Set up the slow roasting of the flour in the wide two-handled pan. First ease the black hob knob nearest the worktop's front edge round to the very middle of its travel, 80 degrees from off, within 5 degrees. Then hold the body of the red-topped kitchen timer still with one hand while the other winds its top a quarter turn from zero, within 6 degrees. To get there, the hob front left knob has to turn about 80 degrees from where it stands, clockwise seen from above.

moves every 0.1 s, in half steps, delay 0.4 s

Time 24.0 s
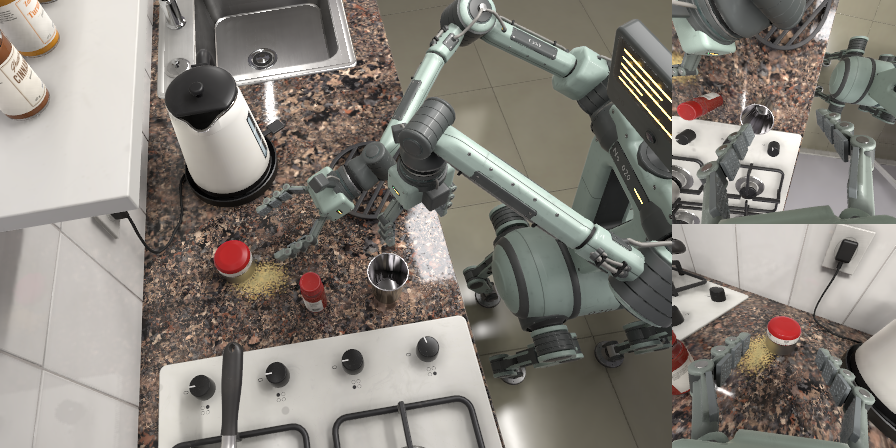C561 R457715367415538464461500592095e554676459 L522690355500600500586500551091e591655312

hold
hold
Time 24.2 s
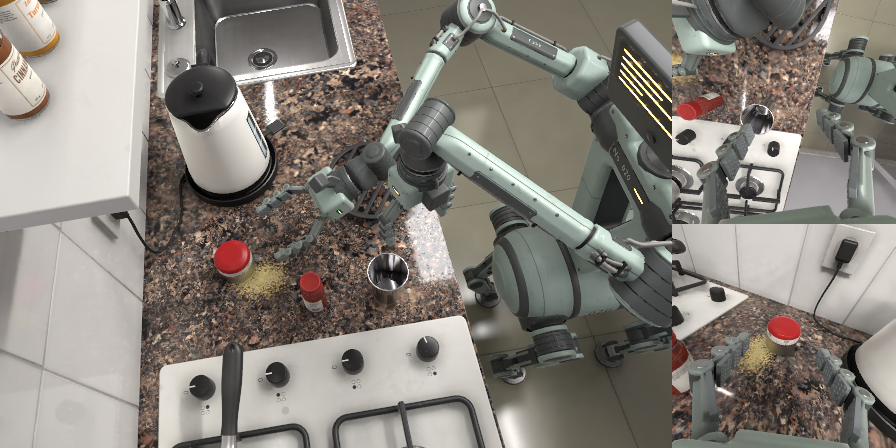C561 R457715367415538464461500592095e554676459 L522690355500600500586500551091e591655312

hold
hold
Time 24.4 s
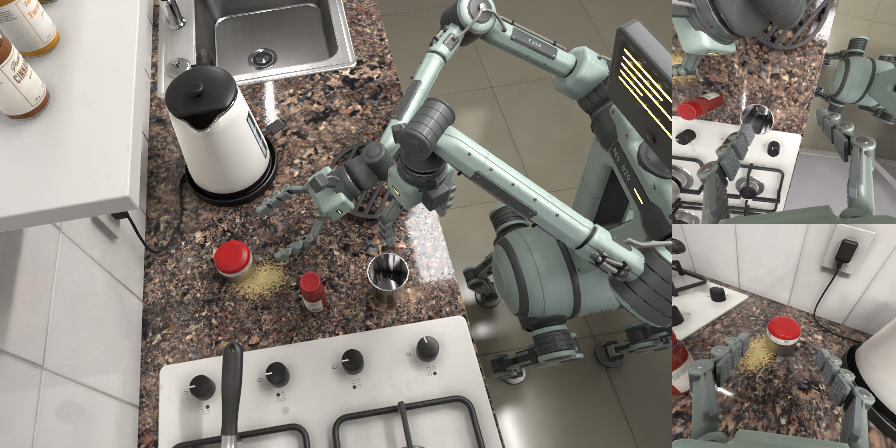C561 R457715367415538464461500592095e554676459 L522690355500600500586500551091e591655312

done
